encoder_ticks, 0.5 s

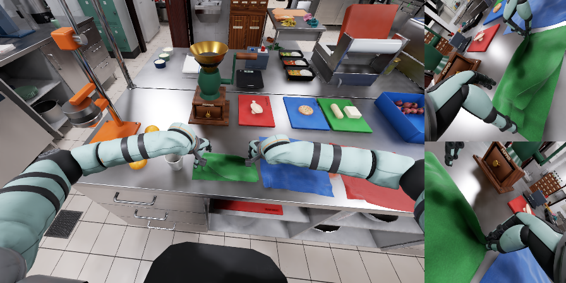R joints 63 48 -77 107 53 -73 92, 493 -110 884, 0 0 -100, 97 23 0, 0, tips 12 32 105, 21 38 104, 4 42 106. L joints 53 44 -59 112 63 -86 76, 458 82 910, -7 3 -100, -91 41 7, 81, tips 12 8 104, 18 -86 105, 3 -87 105. Torso joints 299. Base. Head 6 46. Camera 110 8 1424, 64 7 -77, 10 -100 -1
2759,2600,1176,3262,2646,1223,3096,0,12,32,105,21,38,104,4,42,106,2647,2544,1372,3320,2768,1074,2912,81,12,8,104,18,-86,105,3,-87,105,299,0,0,2048,2112,2569

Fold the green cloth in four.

2759,2600,1176,3262,2646,1223,3096,0,15,53,97,16,29,101,3,36,102,2672,2494,1366,3253,2765,1104,2862,81,12,8,104,18,-86,105,3,-86,105,299,0,0,2048,2113,2569
